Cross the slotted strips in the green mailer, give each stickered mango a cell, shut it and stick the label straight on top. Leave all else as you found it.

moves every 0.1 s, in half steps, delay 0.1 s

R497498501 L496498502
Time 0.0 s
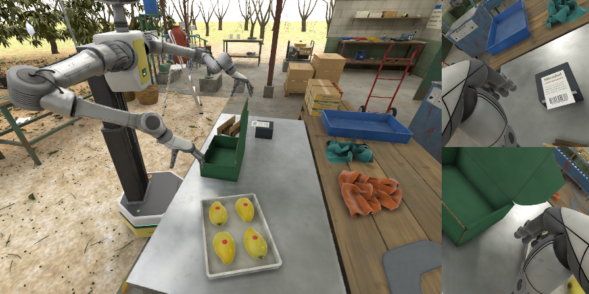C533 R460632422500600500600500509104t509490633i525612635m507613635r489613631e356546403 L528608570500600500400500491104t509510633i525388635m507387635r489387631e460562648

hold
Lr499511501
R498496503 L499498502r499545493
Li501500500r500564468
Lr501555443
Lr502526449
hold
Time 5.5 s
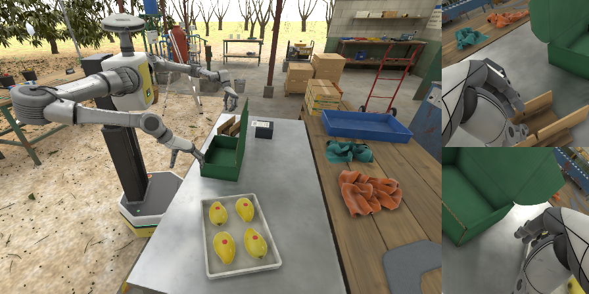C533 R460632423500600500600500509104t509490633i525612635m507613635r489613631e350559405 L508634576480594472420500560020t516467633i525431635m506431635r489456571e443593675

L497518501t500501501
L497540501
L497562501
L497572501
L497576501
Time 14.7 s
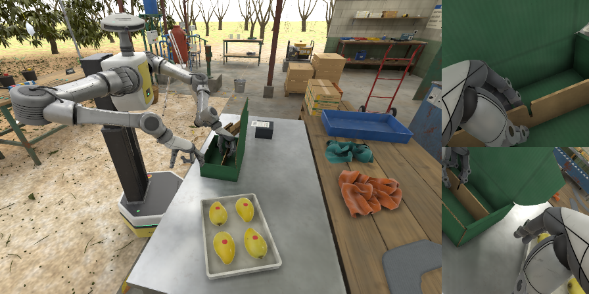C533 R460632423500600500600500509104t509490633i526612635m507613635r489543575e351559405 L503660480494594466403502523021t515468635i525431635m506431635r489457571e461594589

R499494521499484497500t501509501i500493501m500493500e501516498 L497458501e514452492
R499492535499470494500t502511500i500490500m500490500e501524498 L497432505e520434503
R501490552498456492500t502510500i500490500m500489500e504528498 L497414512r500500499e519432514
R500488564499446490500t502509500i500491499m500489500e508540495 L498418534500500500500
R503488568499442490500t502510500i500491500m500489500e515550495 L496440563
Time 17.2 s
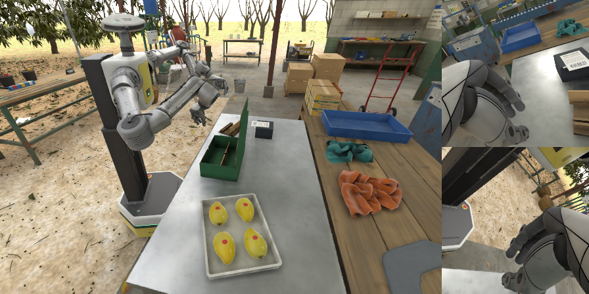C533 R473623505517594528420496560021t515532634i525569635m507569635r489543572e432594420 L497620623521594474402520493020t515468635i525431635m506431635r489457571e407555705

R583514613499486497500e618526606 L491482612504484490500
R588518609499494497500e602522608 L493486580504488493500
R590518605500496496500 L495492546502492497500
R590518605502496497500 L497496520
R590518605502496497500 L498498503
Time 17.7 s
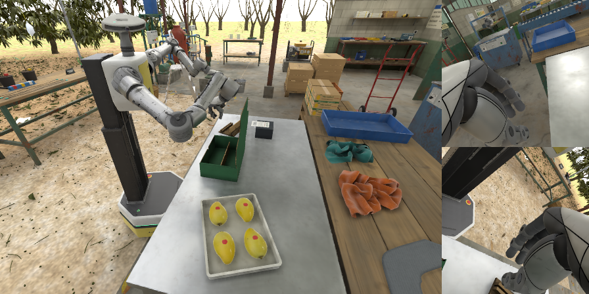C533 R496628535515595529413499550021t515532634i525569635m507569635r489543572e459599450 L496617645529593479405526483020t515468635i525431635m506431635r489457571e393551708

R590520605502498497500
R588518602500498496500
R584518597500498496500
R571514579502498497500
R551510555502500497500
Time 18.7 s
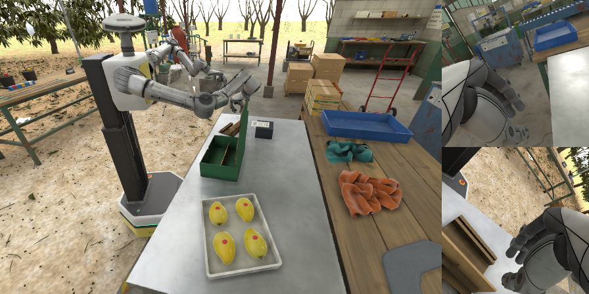C533 R524634568515594530411500545021t515532634i525569635m507569635r489543572e475594489 L496617645529593479405526483020t515468635i525431635m506431635r489457571e393551708

hold
hold
R499498494 L499498494
hold
hold
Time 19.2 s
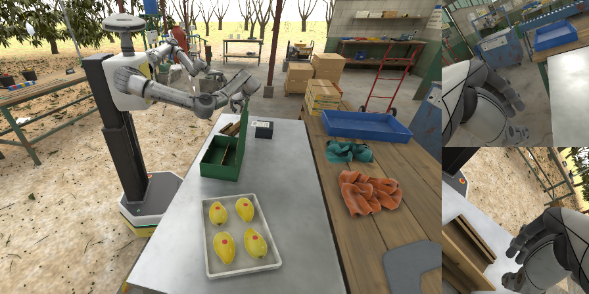C533 R524634568516594530411500545021t515532634i525569635m507569635r489543572e475594489 L496617645529593479405526483020t515468635i525431635m506431635r489457571e393552708

hold
R497518498
R498540496500502500500
R498562496
R499570497e492526514
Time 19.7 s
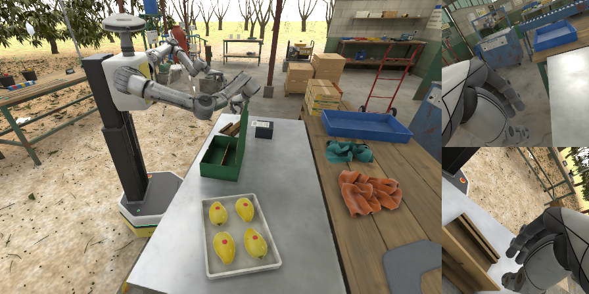C533 R524640568516594530411500546021t515532634i525569635m507569635r489543572e474598490 L496617645529593479405526483020t515468635i525431635m506431635r489457571e393552708

R497576498e491526515
R498570496
R497554498
R497534498
R499514497
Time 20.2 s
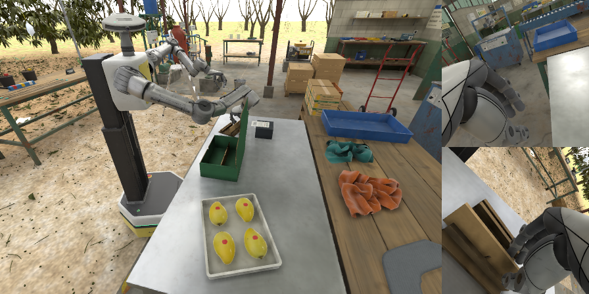C533 R524657568515594530411500546021t515532634i525569635m507569635r489543572e471604492 L496617645529593479405526483020t515468635i525431635m506431635r489457571e394551708

hold
hold
R497498498t501503500i500499500m500499500
Rt501506500i500496500m500495500
Rt501506500
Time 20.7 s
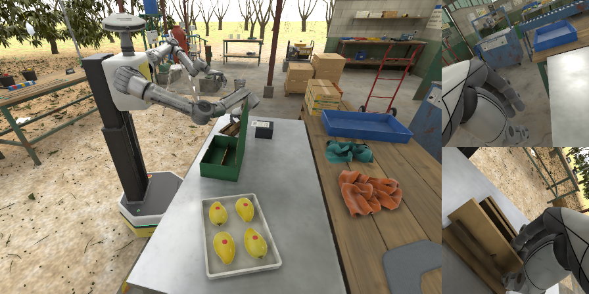C533 R524659567516594530411500546018t516534634i526568635m507568635r489543572e471604492 L496617645529593479405526483020t515468635i525431635m506431635r489457571e394551708

Rt501505500i500495500m500495500
Rt501505500i500495500m500495500
Rt501504500i500495500m500495500
Rt501505500i500495500m500495500
Rt501505500i500495500m500495500
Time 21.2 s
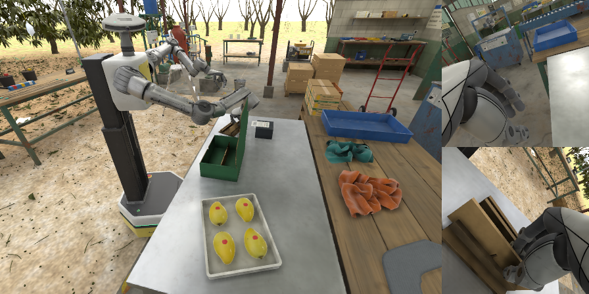C533 R524659567516594530411500546003t517541635i526561636m507560635r489543572e471604492 L496617645529593479405526483020t515468635i525431635m506431635r489457571e394551708

Rt500501500m500495500
Rt500504498i499498499m500499499r500500499
Rt501511495i499496497m500497497r500500497
Rt502519493i498493497m499495496
Rt502517493m499493496r500500497
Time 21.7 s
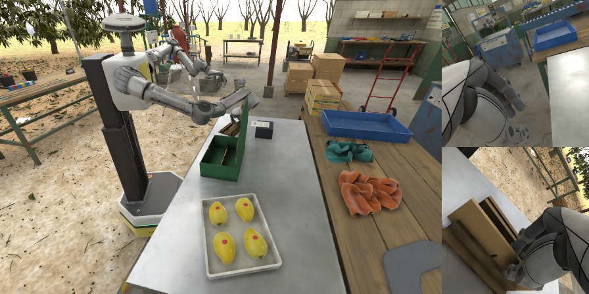C533 R524659567516594530411500546000t517543634i526560635m507558635r489543569e471604492 L496617645529593479405526483020t515468635i525431635m506431635r489457571e394551708

Rt501516494i498492497r500500497
Rt501515495r500500497
Rt501515495r500500497
Rt501515494r500501497
Rt501515494r500501497
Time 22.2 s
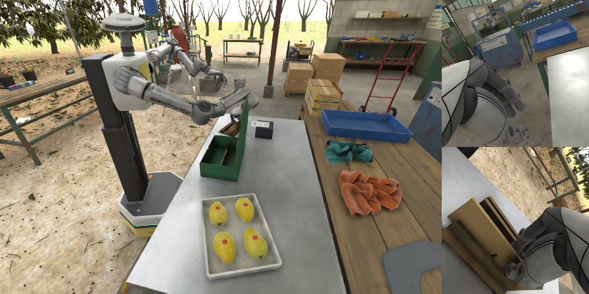C533 R524659567516594530411500546000t517544634i525560635m506558635r489543565e471604492 L496617645529593479405526483020t515468635i525431635m506431635r489457571e394551708

Rt501515494r500501497
Rt501515494r500501497
R497498498t501515494
Rt501515494r500501499
Rt500515494r500502499
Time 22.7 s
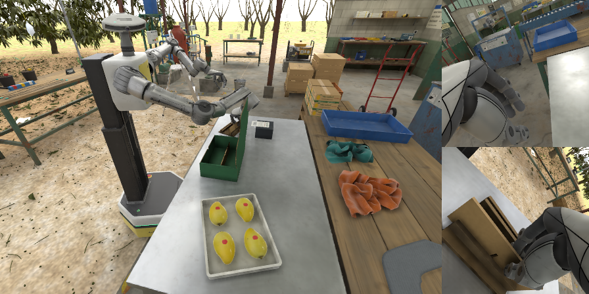C533 R524659567516594530411500546000t517544634i525560635m506558635r489547560e471605492 L496617645529593479405526483020t515468635i525431635m506431635r489457571e394551708

Rt500515494
Rt500515494
R498484499t500515494
R498460499t500515494m500493497
R495440497500502500500t500515494
R487432490500504500500t500515494
R472428478502510501500t500515495
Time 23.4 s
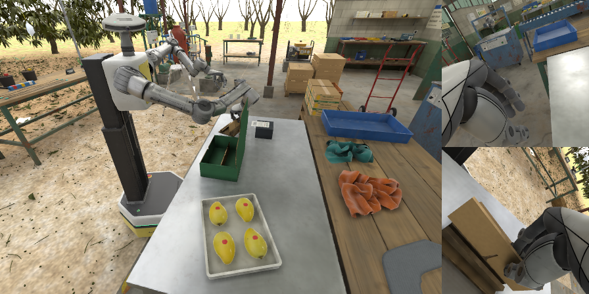C533 R523649567516594529412501547000t517544634i525560635m507558635r489547560e472602489 L496617645529593479405526483020t515468635i525431635m506431635r489457571e394551708

R450428462502518501500t500515495e486496413
R434432436500528500500t500515494 L498496496
R428436408500536500500t500515494
R437446385502544501500t500515494
R454464370502550504500t499515494
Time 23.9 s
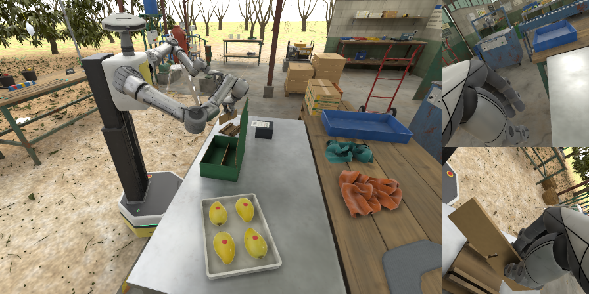C533 R509631549525594524428502569000t517544634i525560635m507558635r489547560e462602457 L496616645529593478405526483020t515468635i525431635m506431635r489457571e394551708

R466478361501552503500t499515494
R471482357501552503500t499515494
R473482358502552501500t499515494
R474484359500552500500t499515494
R482490359499552502500t499515494
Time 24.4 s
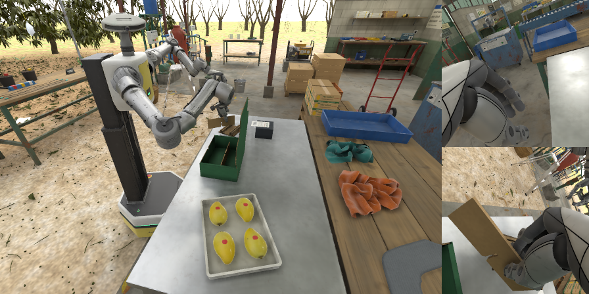C533 R502626512533594511468500595000t517544634i525560635m507558635r489547560e436597424 L496616645529593478405526483020t515468635i525431635m506431635r489457571e394551708

R493502359499552502500t499515494
R509518369500548500500t499515494
R523532380500542500500t499515494
R531536401497534501500t499515494
R529532431497522501500t499515494
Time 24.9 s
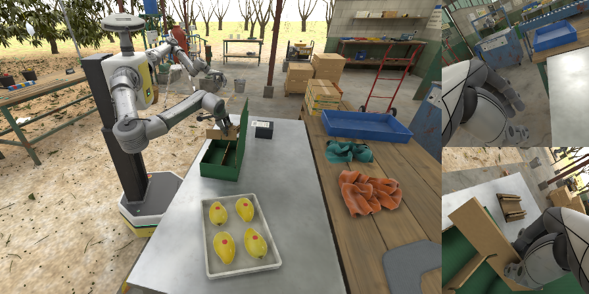C533 R505631479533594498508500600000t517544634i525560635m507558635r489547560e414590410 L496616645529593479405526483020t515468635i525431635m506431635r489457571e394551708

R519520462498512499500t499515494
R507508485t499515494
R499500497498502499500t499515494
Rt498515494
Rt498515494
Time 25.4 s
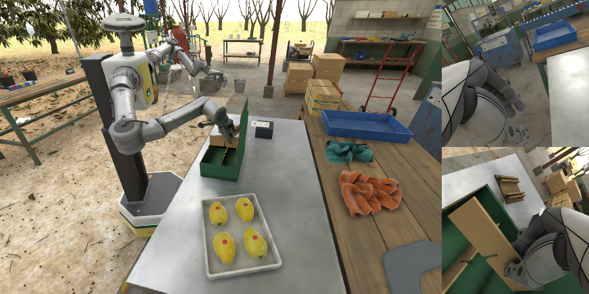C533 R507634473533594495514501599000t517544634i525560635m507558635r489547560e413591410 L496616645529593479405526483020t515468635i525431635m506431635r489457571e394551708

R499510502503500499500t498515494
R500534500506498499500t498515494
R501550498506498499500t498515494
R500556500t498514494
R500554500t498514494
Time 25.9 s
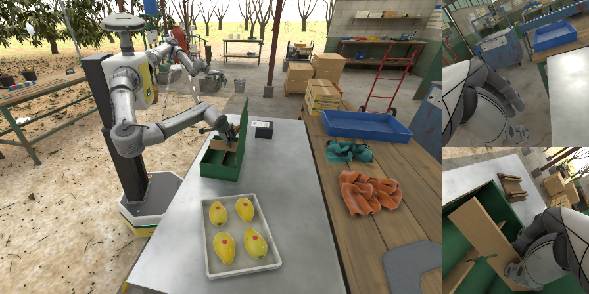C533 R508643473534594498513498599000t517544634i525560635m507558635r489547560e412597411 L496616644529593479405526483020t515468635i525431635m506431635r489457571e394551708

R497550501t498515495
R497544501t498515495
R497536501t498515495
R498532499t498515494
R498532499t498515494
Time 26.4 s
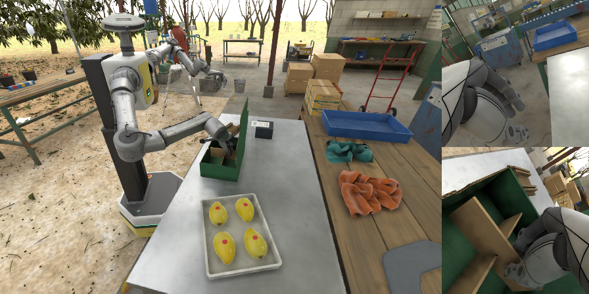C533 R508655473534594498513498599000t517543634i525560635m507558635r489547560e411603413 L496616645529593479405526483020t515468635i525431635m506431635r489457571e394551708

R497528501t498515494
R497520501t498515495
R497512501t499507498i500496499m500497499
R497508501t500499500i501500500m500499500
Ri500501500m500501500
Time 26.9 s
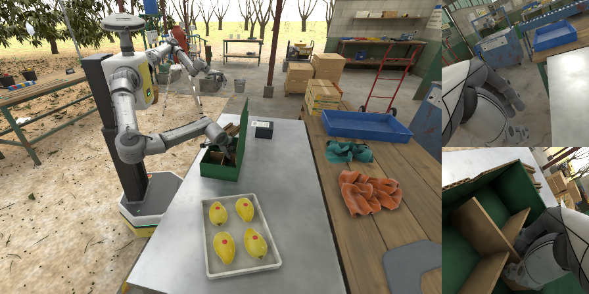C533 R508659474534594498513497599000t517543634i526559635m507558635r489547560e411605414 L496616645529593479405526483020t515468635i525431635m506431635r489457571e394551708

hold
Rt500500499i500502500m500502500
Rt500499500i500502500
Rt499495500i500506500m500506500
Rt499491500i500510500m500508500r500498505
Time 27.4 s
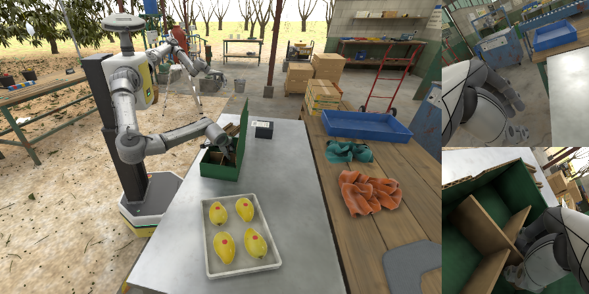C533 R508660473534594498513498599005t517540634i525562635m507561635r489547560e411606414 L496616645529593479405526483020t515468635i525431635m506431635r489457571e394551708

hold
Rt499495500i500504500m500504500r500499506
Rr500499506
Rr500499505
Ri500499500r500499504
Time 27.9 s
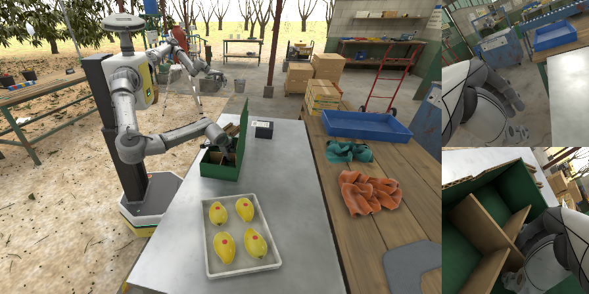C533 R508660474534594498513498599021t516532634i525570635m507568635r489544569e411606414 L496616645529593479405526483020t515468635i525431635m506431635r489457571e394551708

R498498499r500499502
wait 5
R499498502
hold
hold
hold
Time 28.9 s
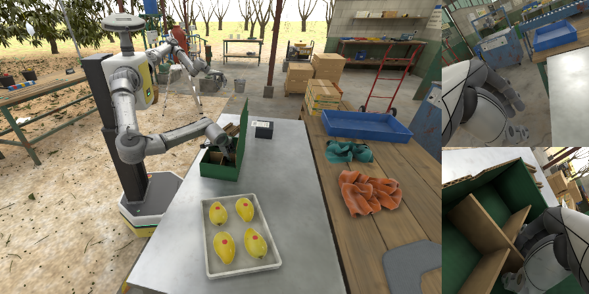C533 R508660474534594498513498599020t516532634i525569635m507568635r489543571e411606414 L496616645529593479405526483020t515468635i525431635m506431635r489457571e394551708

R497478501
R497454501
R497430501
R498422499
R498430499
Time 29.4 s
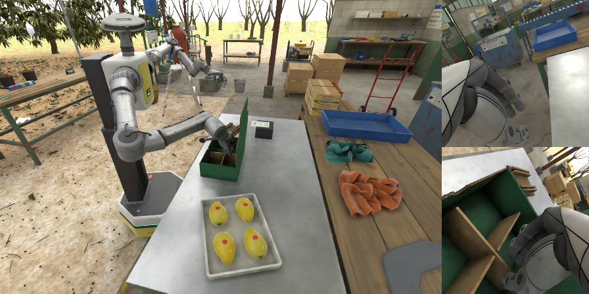C533 R508648474534594498513498599020t516532634i525569635m507568635r489543571e412599412 L496616645529593479405526483020t515468635i525431635m506431635r489457571e394551708

R498450499
R497474501
hold
R498498499
R498498499
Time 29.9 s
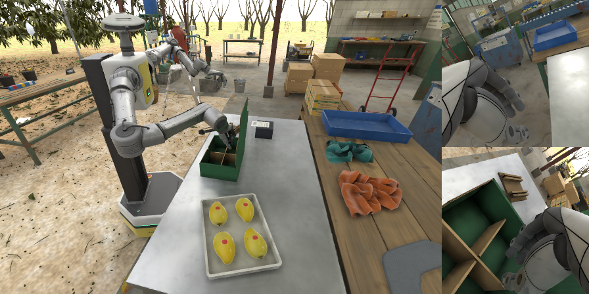C533 R508642474534594498513498599020t516532634i525569635m507568635r489543571e412596411 L496616645529593479405526483020t515468635i525431635m506431635r489457571e394551708

R497496498502502501500
R494490491506510501500
R488482481511522502500
R481474470515536502500
R477466462521546504500
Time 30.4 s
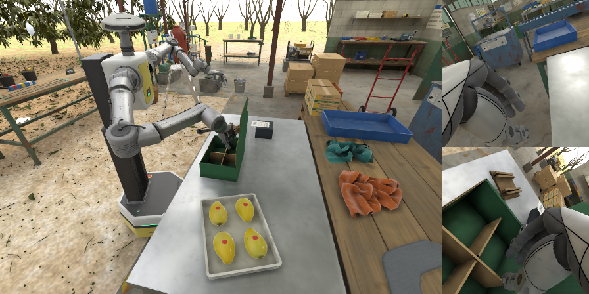C533 R506638470532595500528491596020t516532634i525569635m507568635r489543571e406593408 L496617645529593479405526483020t515468635i525431635m506431635r489457571e394551708

R475462454523552505500
R473462453525554506500
R475462454525556506500
R475460454525556506500
R473460453525556506500
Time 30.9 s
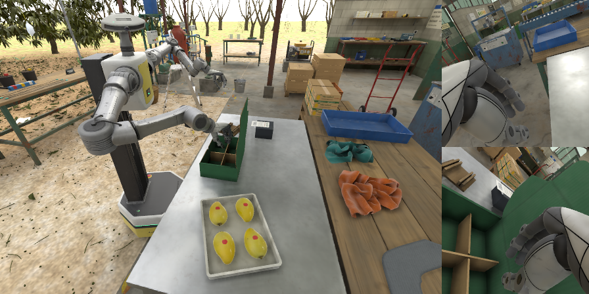C533 R500629458528596506569475568020t516532634i525569635m507568635r489543571e388587403 L496616645529593479405526483020t515468635i525431635m506431635r489457571e394551708

R473462453525556506500
R473462453525556506500
R473462453525556506500
R471460452525558506500
R473462453523558505500
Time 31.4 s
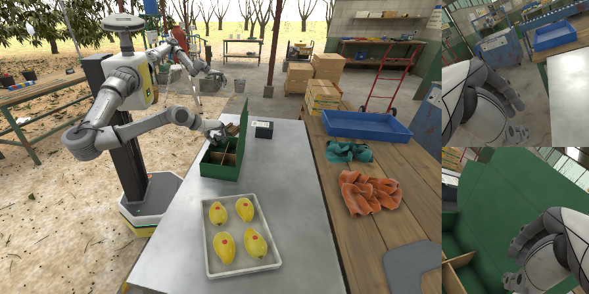C533 R493618446528595514593469519020t516532634i525569635m507568635r489543571e373597405 L496616644529593479405526483020t515468635i525431635m506431635r489457571e394551708

R475464454522554507500
R477466457520550505500
R481474467516538505500
R485482479510526504500
R490490489506514501500
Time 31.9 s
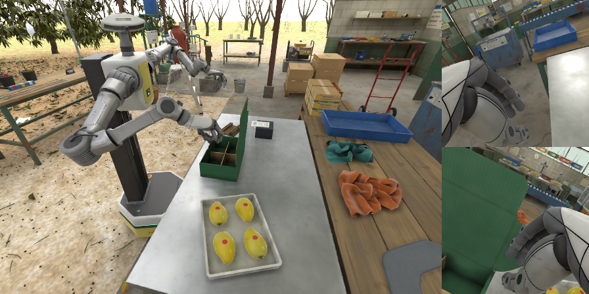C533 R488611437531593518594474478020t516532634i525569635m507568635r489543571e369603408 L496616644529593479405526483020t515468635i525431635m506431635r489457571e394551708

hold
hold
hold
B499498500
B498493500
R498498499 B495484499
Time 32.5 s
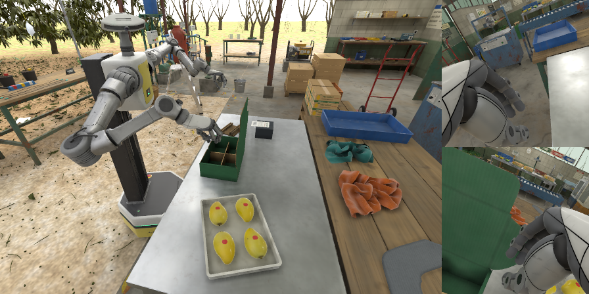C533 R487611436531593519593474475020t516532634i525569635m507568635r489543571e369604407 L496617644529593479405526483020t515468635i525431635m506431635r489457571e394551707

B492475498
B489466498
B487459498
B485452497
B483446496
